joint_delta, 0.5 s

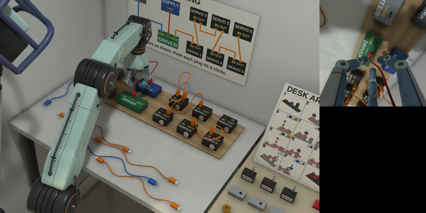R joints -14 25 59 -2 83 19, 572 139 108, -1 3 -100, 100 -8 -1, 27, tips 0 -22 146, 18 11 146, -19 11 146. Torso joints 56. Base. Camera -564 -673 1152, 66 40 -64, 56 -83 5

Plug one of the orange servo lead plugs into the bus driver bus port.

R505515415510652362482t500506497i494497497m506496497 B500500500
